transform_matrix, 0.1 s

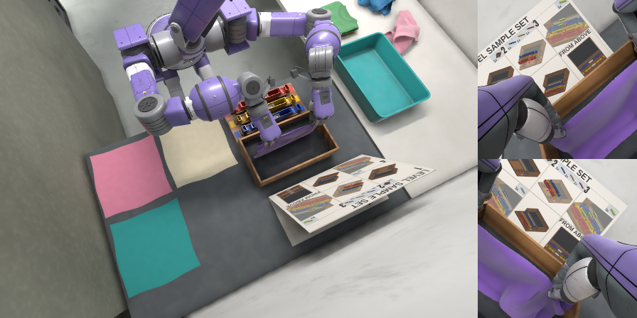R 572 102 129, 11 1 -99, 99 12 11, 0, tips 16 40 125, 16 54 126, 6 45 63, -10 43 56. L 574 280 129, 10 -1 -99, -98 16 -10, 0, tips 15 -43 124, 16 -56 126, 7 -45 63, -10 -43 56. Base. Camera 818 -165 933, -27 17 -95, 43 90 4
right matrix: -0.122 0.987 0.108 0.572 0.992 0.122 0.012 0.102 -0.001 0.109 -0.994 0.129; gripper: 0.000; thumb: 0.016 0.040 0.125; index: 0.016 0.054 0.126; middle: 0.006 0.045 0.063; ring: -0.010 0.043 0.056
left matrix: -0.161 -0.982 0.103 0.574 -0.987 0.161 -0.014 0.280 -0.003 -0.104 -0.995 0.129; gripper: 0.000; thumb: 0.015 -0.043 0.124; index: 0.016 -0.056 0.126; middle: 0.007 -0.045 0.063; ring: -0.010 -0.043 0.056
base: 0.000 0.000 0.000

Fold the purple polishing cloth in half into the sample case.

right matrix: -0.122 0.988 0.091 0.582 0.992 0.122 0.013 0.102 0.001 0.091 -0.996 0.118; thumb: 0.018 0.065 0.115; index: 0.021 0.028 0.115
left matrix: -0.160 -0.983 0.092 0.586 -0.987 0.160 -0.013 0.281 -0.001 -0.093 -0.996 0.118; thumb: 0.018 -0.065 0.115; index: 0.021 -0.033 0.115; ring: -0.010 -0.042 0.056
